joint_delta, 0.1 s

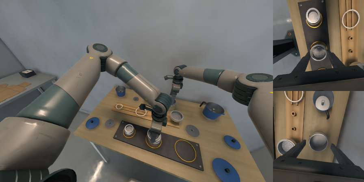R joints 94 14 -111 60 -76 75 -44, 758 -115 100, 0 0 -100, 100 -5 0, 112. L joints 102 11 -113 124 -91 66 17, 419 -9 102, 0 0 -100, 100 -5 0, 74. Torso joints 754. Base. Camera 140 22 640, 75 21 -63, 26 -96 0

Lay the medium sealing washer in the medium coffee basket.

R498499500498499499499500 L499497500496501500499494 B500500500
